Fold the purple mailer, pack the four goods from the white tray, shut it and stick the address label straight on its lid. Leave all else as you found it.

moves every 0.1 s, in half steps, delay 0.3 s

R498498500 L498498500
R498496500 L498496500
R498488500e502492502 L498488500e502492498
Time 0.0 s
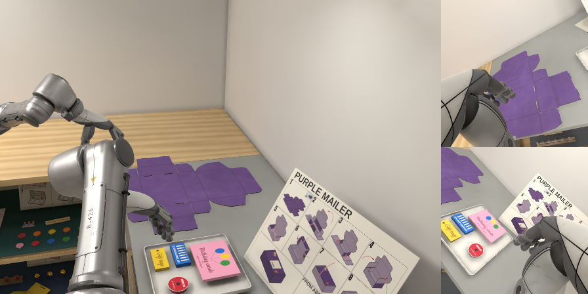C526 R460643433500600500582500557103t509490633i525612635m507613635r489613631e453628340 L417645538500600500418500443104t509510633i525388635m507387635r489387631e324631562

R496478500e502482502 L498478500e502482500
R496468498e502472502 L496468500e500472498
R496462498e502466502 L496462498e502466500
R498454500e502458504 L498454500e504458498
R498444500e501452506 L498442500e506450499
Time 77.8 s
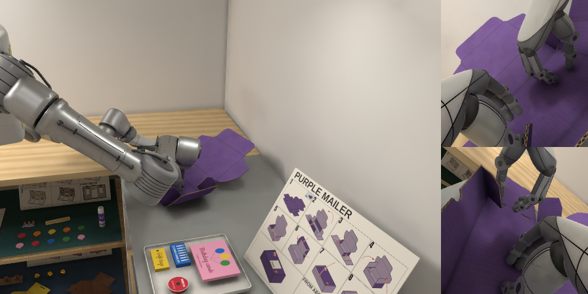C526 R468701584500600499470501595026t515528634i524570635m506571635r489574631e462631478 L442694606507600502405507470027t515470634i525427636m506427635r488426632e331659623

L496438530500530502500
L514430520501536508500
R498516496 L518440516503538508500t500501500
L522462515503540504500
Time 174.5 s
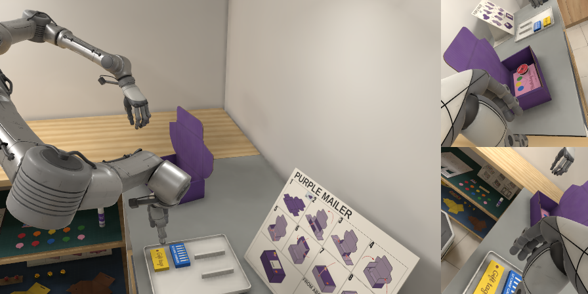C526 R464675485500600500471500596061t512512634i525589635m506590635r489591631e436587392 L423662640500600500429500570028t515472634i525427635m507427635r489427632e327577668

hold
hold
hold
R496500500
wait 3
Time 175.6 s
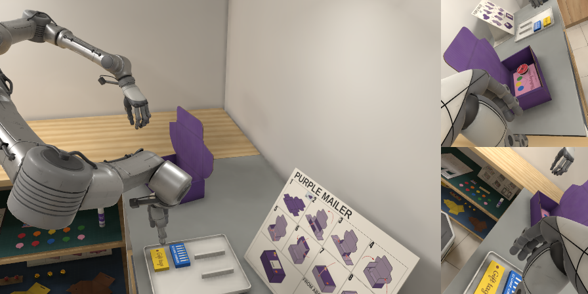C526 R465675485500600500471500596062t512512634i525590635m506590635r489591631e436588392 L423662640500600500429500570028t515472634i525427635m507427635r489427632e327577668

R495546511t498490500i500510500m500511500r500510500
R493546511i500507500m500507500
R495540507
R496536503
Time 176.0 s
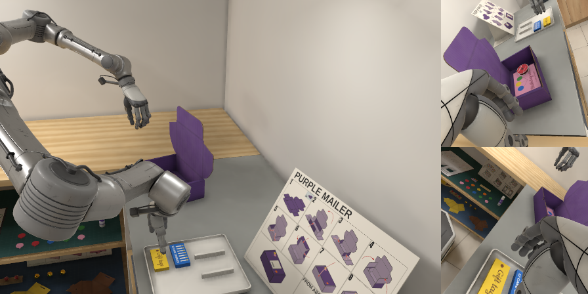C526 R464684488499600500471500596083t511502634i525601636m507600636r489602631e437594394 L423662640500600500429500570028t515472634i525427635m507427635r489427632e327577668

R498532502
R498530500
R498524500
R498518500
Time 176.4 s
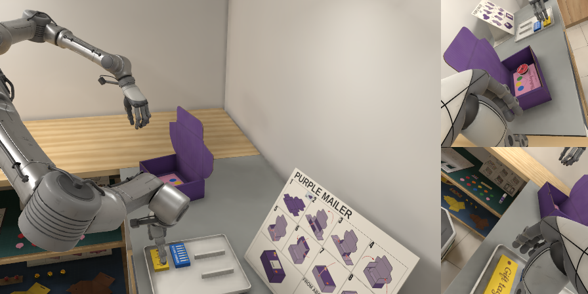C526 R463692489499600500471500596093t510496634i525606636m507606636r489606631e437601397 L423662640500600500429500570028t515472634i525427635m507427635r489427632e327577668

R498510500
hold
hold
hold
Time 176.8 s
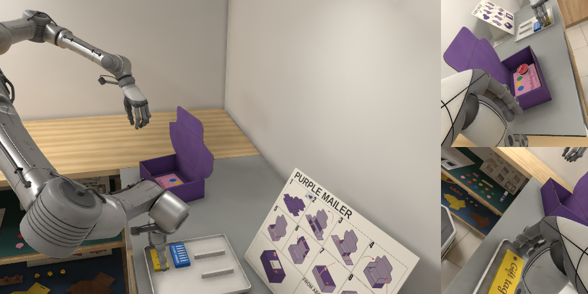C526 R463697489499600500471500596093t510496634i525606636m507606636r489606631e437605398 L423662640500600500429500570028t515472634i525427635m507427635r489427632e327577668

R498504500
R498512500
R498516500
R498514500
hold
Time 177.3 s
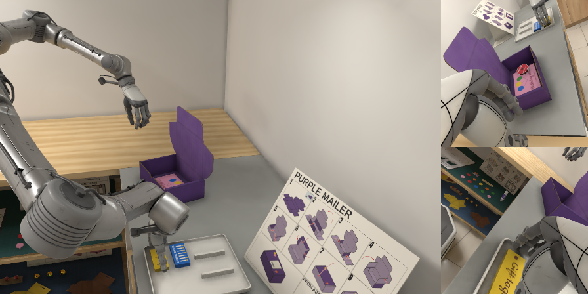C526 R463698489499600500471500596093t510496634i525606636m507606636r489606631e437606398 L423662640500600500429500570028t515472634i525427635m507427635r489427632e327577668

hold
R498500498
hold
Rt500501500i500499500m500499500r500499500
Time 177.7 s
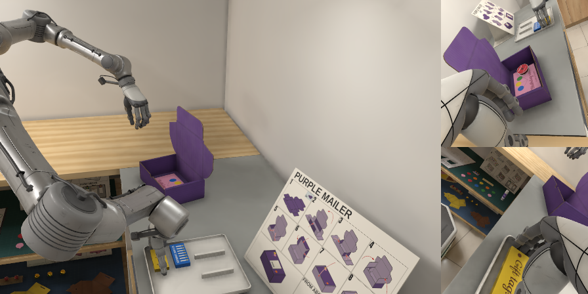C526 R463701489499600500471500596093t510496634i525606636m507606636r489606631e436608399 L423662640500600500429500570028t515472634i525427635m507427635r489427632e327577668

R498500500t501504500i500495500m500495500r500495500
R498500502t501507500i500492500m500492500r500492500
R498498504t502510500i500490500m500489500r500490500
R498498504t502510500i500490500m500488500r500490500
Rt500503500i499500500m500502500r499500500
R498500502t500509501i499499501m500503500r500499500
Rt500514502i499498501m500502500
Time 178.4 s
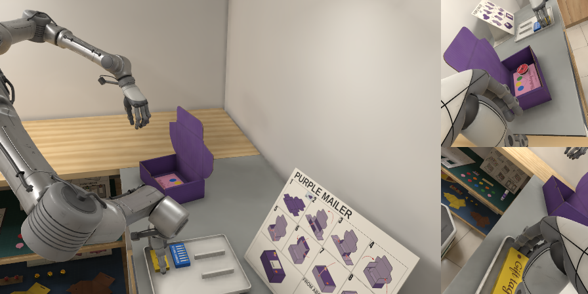C526 R463701490499600500471499596083t510501634i525600635m507601635r489600631e436608399 L423662640500600500429500570028t515472634i525427635m507427635r489427632e327577668

Rt500512501i500495500m500499500r501499500
Rt500512500i500492500m500496500
Rt500511500
R498494500t500511500
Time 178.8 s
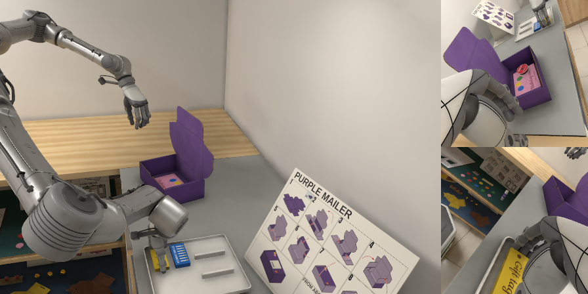C526 R463701490500600500471500596081t511502634i525599636m507600635r488598631e437608400 L423662640500600500429500570028t515472634i525427635m507427635r489427632e327577668

R498466498t500512500
R498434500t500512500
R498406502t500512500
R497394510t500512501
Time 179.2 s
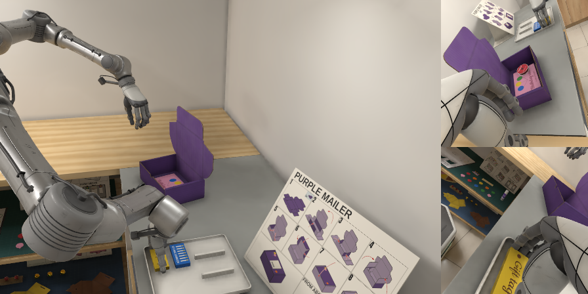C526 R463701490499600500471500596080t511503634i525599635m507600635r489598631e437608400 L423662640500600500429500570028t515472634i525427635m507427635r489427632e327577668

R494398532500498500500t500512501
R489416561500496500500t500512501e531480524
R485448589500494500500t500512500
R485476605500494500500t500512500
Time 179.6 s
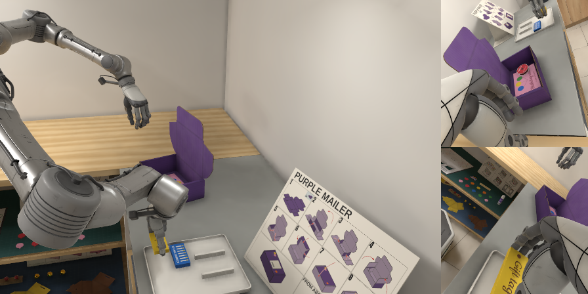C526 R463684491500600500471500596080t511503634i525599635m507600635r489598631e437598396 L423662640500600500429500570028t515472634i525427635m507427635r489427632e327577668

R484492613500492500500t500512500
R482496613500492500500t500512500
R480498612502492500500t499512500
R480498612502492500500t499512501
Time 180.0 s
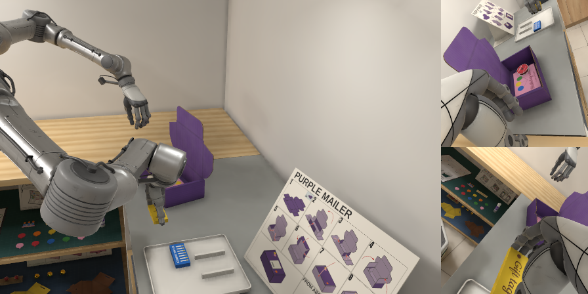C526 R460672507500600500468500595080t511503634i525599635m507600635r489598631e445599404 L423662640500600500429500570028t515472634i525427635m507427635r489427632e327577668

R483498611502492500500t499512501
R483498611502494498500t499512501
R483500611502494498500t499512500
R480498612502492500500t499512500
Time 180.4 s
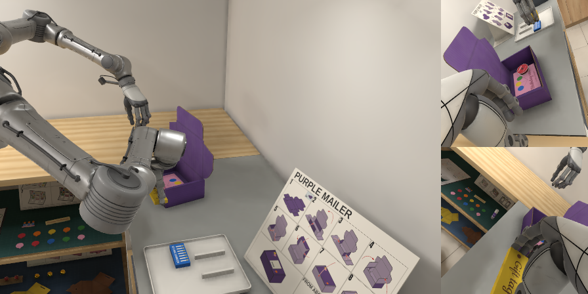C526 R457672531499600499462500593080t511503634i525599635m507600635r489598631e453611424 L423662640500600500429500570028t515472634i525427635m507427635r489427632e327577668

R480498612502492500500t499512500
R483498611502492498500t499512500
R483498609500492498500t499512500
R483498609500494498500t499512500
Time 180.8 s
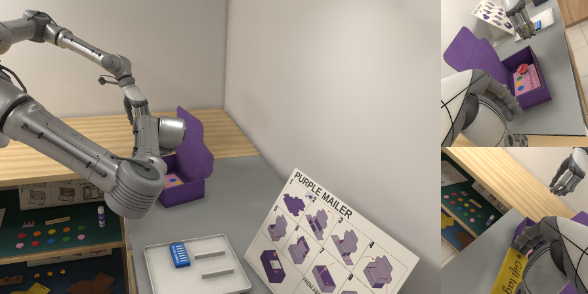C526 R454672555499600500457500590080t511503634i525599635m507600635r489598631e459618446 L423662640500600500429500570028t515472634i525427635m507427635r489427632e327577668

R485500609502494498500t499512500
R492506602504494498500t499512500
R507528575t499512500
R521550543502498500500t499512501
